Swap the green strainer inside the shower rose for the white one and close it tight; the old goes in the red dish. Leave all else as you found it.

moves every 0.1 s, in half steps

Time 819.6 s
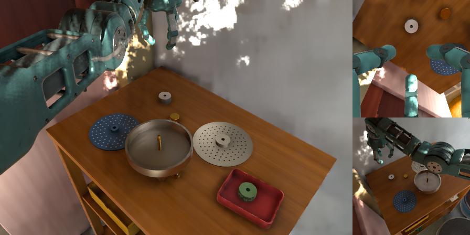C543 R493596429500600500449500414048t500468652i528516652m472516652e470557352

R500534500e500536500
R500532500e500534500
R500532500e500532500
R500530500e500530500
R500532500e500532500
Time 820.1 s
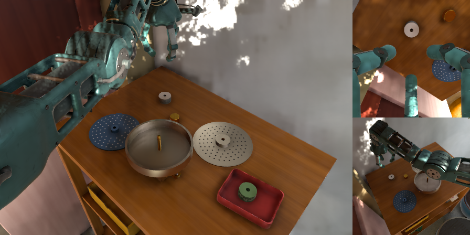C543 R493606429500600500449500414048t500468652i528516652m472516652e470566352

R500532500e501532502
R500536500e500536500
R500536500e500536500
R500532500e500534500
R500534500e500536500
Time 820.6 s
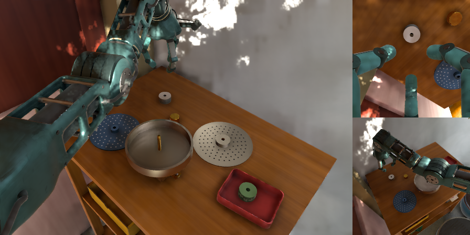C543 R493615429500600500449500414048t500468652i528516652m472516652e470576352

R500536500e500536500
R500538500e500536500
R500534500e500534500
R500532500e500534500
R500536500e501536502
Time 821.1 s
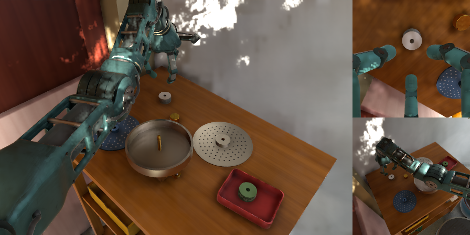C543 R493625429500600500449500414048t500468652i528516652m472516652e470585352

R502540499e500540500
R502538499e500540500
R500534500e500536500
R500528500e501530502
R500516500e501520502
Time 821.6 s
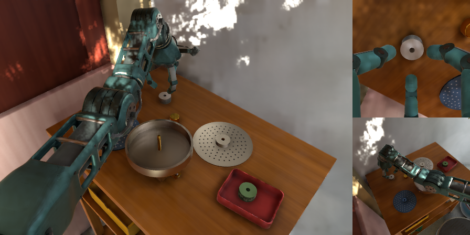C543 R493634429500600500449500414048t500468652i528516652m472516652e470595353

hold
hold
R499502498
hold
hold
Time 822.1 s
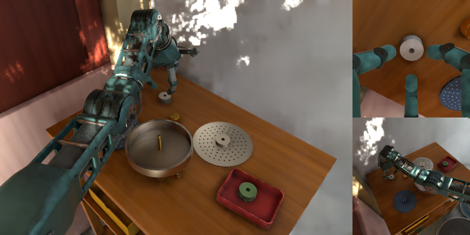C543 R493635429500600500449500414048t500468652i528516652m472516652e470597353

R499518498t500498500i502501500m498501500
R500536497
R500544497t500498500
R499542498
R500532500
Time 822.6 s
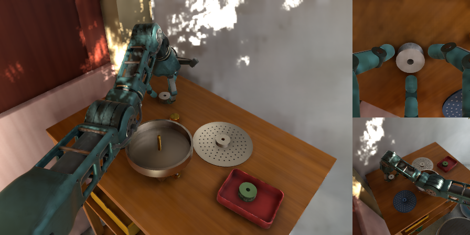C543 R493644429500600500449500414053t500466652i530517652m470517653e469603351

R500522500
R500512500
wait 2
Rt500503500i498499500m503499500
Rt500508500i493496500m507496500
Rt500506500i496498500m504498500
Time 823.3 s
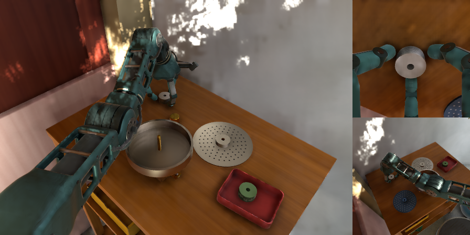C543 R493646429500600500449500414048t500469652i528516652m472516653e469604351

Rt500504499i494497499m506496498
Rt500502500i499500500m502499500
Rt500504500i497498500m504498500
Ri497498501m499501501
Rt500499500
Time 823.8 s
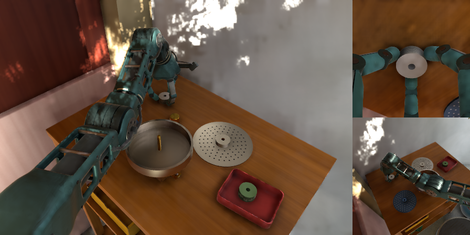C543 R493646429500600500449500414038t500474653i524514652m476514653e469604351

Rt500504498i496497498m506496497
Rt500510496i490494495m513492495
Rt500512496i489494494m514492494
Rt500510496m512493495
hold
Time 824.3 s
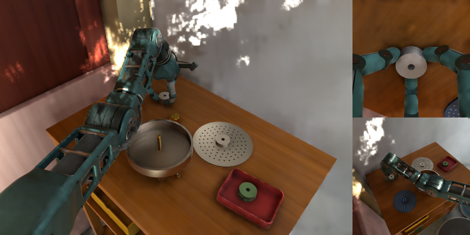C543 R493646429500600500449500414035t500474652i522513652m477513652e469604351

hold
R500498500
R500490500e500490500
R500478500e500478500
R500466500e500468500
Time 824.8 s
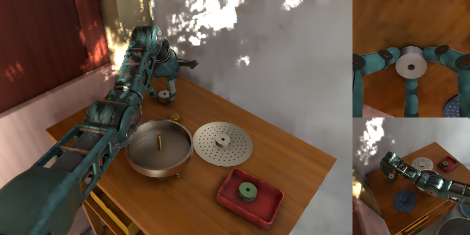C543 R493644429500600500449500414035t500474652i522513651m477513652e469602351

R500458500e501460502
R500450500e501456502
R502454499e501458502
R502458499e502460499
R500460500e500458500
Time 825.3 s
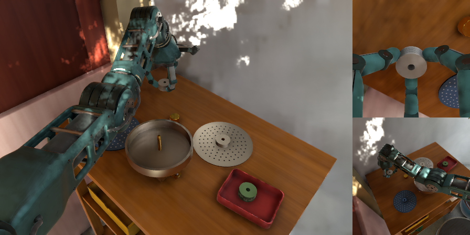C543 R493632429500600500449500414035t500474652i522513651m477513652e469590351

R500460500i490493496e500458500
R500456500i490493496m511492496e500456500
R500454500i490493496m511492496e500456500
R500458500i490493496m511492496e500458500
R500458500i490493496m511492495e500458500
